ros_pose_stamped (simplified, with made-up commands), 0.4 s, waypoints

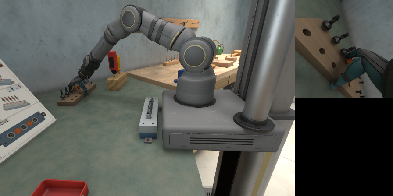R 648 -233 881, 11 -26 -96, 99 -2 12, 81, tips 11 -9 104, 17 89 104, 3 87 105. Base. Camera 177 515 1167, 10 -91 -39, -99 -9 -4
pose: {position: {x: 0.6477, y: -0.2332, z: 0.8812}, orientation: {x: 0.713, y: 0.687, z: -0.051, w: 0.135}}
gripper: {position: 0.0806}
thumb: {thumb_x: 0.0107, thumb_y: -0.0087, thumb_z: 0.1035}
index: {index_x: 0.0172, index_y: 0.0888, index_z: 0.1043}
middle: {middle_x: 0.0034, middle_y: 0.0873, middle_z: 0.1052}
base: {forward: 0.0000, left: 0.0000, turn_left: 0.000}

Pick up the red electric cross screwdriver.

pose: {position: {x: 0.6292, y: -0.2226, z: 0.8794}, orientation: {x: 0.758, y: 0.636, z: -0.061, w: 0.130}}
gripper: {position: 0.0681}
thumb: {thumb_x: 0.0155, thumb_y: 0.0052, thumb_z: 0.1065}
index: {index_x: 0.0172, index_y: 0.0752, index_z: 0.1075}
middle: {middle_x: 0.0034, middle_y: 0.0783, middle_z: 0.1052}
